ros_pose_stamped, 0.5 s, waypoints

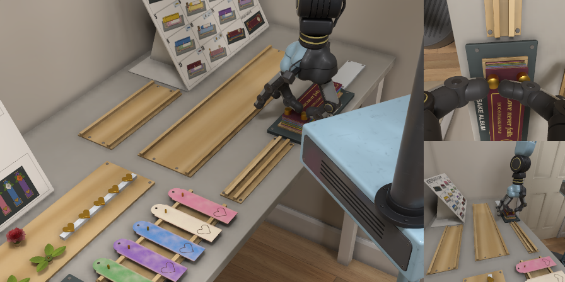R 440 52 54, 3 1 -100, 89 45 4, 9, tips 0 -18 158, 30 99 175, 0 14 160, -30 94 176. Camera -551 718 853, 73 -33 -60, -41 -91 -1
pose: {position: {x: 0.4403, y: 0.0524, z: 0.0543}, orientation: {x: 0.525, y: 0.851, z: 0.014, w: 0.011}}
gripper: {position: 0.0095}
thumb: {thumb_x: 0.0000, thumb_y: -0.0183, thumb_z: 0.1584}
index: {index_x: 0.0303, index_y: 0.0993, index_z: 0.1750}
middle: {middle_x: 0.0000, middle_y: 0.0145, middle_z: 0.1603}
ring: {ring_x: -0.0303, ring_y: 0.0940, ring_z: 0.1760}

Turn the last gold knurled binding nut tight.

pose: {position: {x: 0.4379, y: 0.0527, z: 0.0542}, orientation: {x: -0.029, y: 0.999, z: 0.015, w: 0.000}}
gripper: {position: 0.0152}
thumb: {thumb_x: 0.0000, thumb_y: -0.0213, thumb_z: 0.1584}
index: {index_x: 0.0303, index_y: 0.1231, index_z: 0.1591}
middle: {middle_x: 0.0000, middle_y: 0.0185, middle_z: 0.1603}
ring: {ring_x: -0.0303, ring_y: 0.1190, ring_z: 0.1613}
